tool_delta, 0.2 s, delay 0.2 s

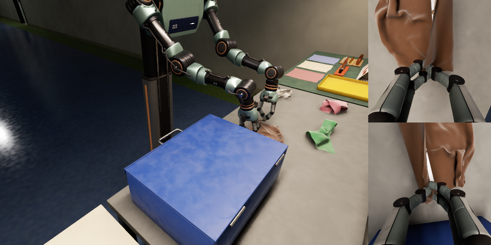R 308 581 826, 25 97 7, 76 -15 -64, 0, tips 0 -5 146, 12 5 147, -12 4 147. L 426 587 979, -7 98 -19, -81 5 59, 0, tips 0 0 143, 12 -5 148, -12 6 144. Base. Camera 1458, 0 54 84, 100 0 0

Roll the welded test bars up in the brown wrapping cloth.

R492515517494497494500t500531478i500474485m500474485 L496490514503499499500t500485491i500518490m500508495
